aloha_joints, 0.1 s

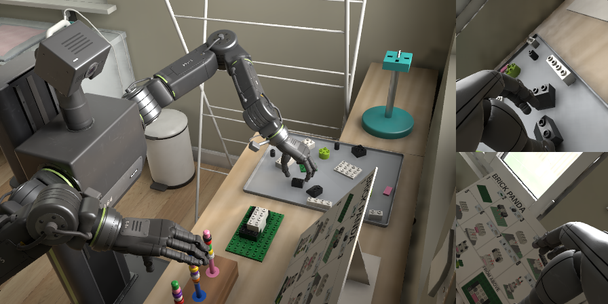R joints 147 78 -111 115 101 -61 17, 471 -280 286, 31 14 -94, 85 40 34, 81, tips 13 -10 103, 18 89 104, 3 90 105, -11 90 102, -24 88 86. L joints 121 62 -125 121 59 -57 71, 522 244 44, 7 0 -100, -100 -2 -7, 42, tips 13 -12 104, 20 -67 105, 5 -67 105, -9 -34 55, -18 -33 50. Torso joints 507. Base. Camera 771 -652 854, -36 70 -61, 91 40 -8
[2.108, 1.076, -2.181, 2.114, 1.031, -0.998, 1.244, 0.52, 0.013, -0.012, 0.104, 0.020, -0.067, 0.105, 0.005, -0.067, 0.105, -0.009, -0.034, 0.055, -0.018, -0.033, 0.050, 2.571, 1.358, -1.936, 2.008, 1.763, -1.072, 0.294, 1.00, 0.013, -0.010, 0.103, 0.018, 0.089, 0.104, 0.003, 0.090, 0.105, -0.011, 0.090, 0.102, -0.024, 0.088, 0.086, 0.507, 0.000, 0.000, 0.000]

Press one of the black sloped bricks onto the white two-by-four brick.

[2.103, 1.074, -2.182, 2.116, 1.018, -0.998, 1.253, 0.52, 0.013, -0.012, 0.104, 0.020, -0.068, 0.105, 0.006, -0.066, 0.105, -0.009, -0.034, 0.056, -0.018, -0.033, 0.050, 2.571, 1.358, -1.936, 2.009, 1.763, -1.072, 0.294, 1.00, 0.013, -0.010, 0.103, 0.018, 0.089, 0.104, 0.003, 0.090, 0.105, -0.011, 0.090, 0.102, -0.024, 0.088, 0.086, 0.507, 0.000, 0.000, 0.000]
